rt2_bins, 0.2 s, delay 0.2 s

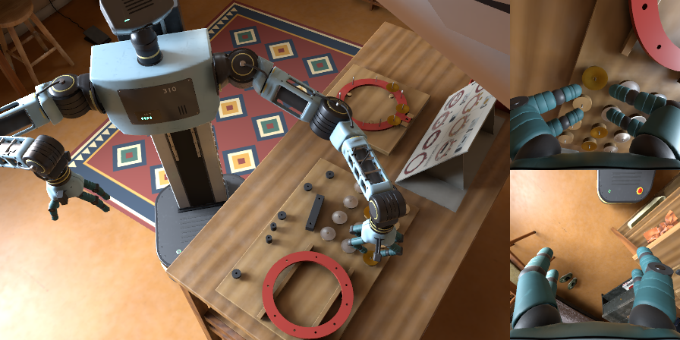R 357 -240 216, 0 0 -100, 0 100 0, 112, tips 19 -66 131, 19 66 131, -19 66 131, -19 -66 131. L 540 502 55, -1 -2 -100, -37 -93 2, 30, tips 19 23 109, 19 -23 109, -19 -23 109, -19 23 109. Base. Camera 1079 186 1248, -58 3 -81, 15 99 -7

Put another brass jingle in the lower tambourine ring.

0 128 128 128 128 128 128 0 128 128 128 128 128 128 128 128 128 128 128 128 128 128 128 128 128 128 185 128 128 128 128 128 128 128 128 128 128 128 128 128 128 128
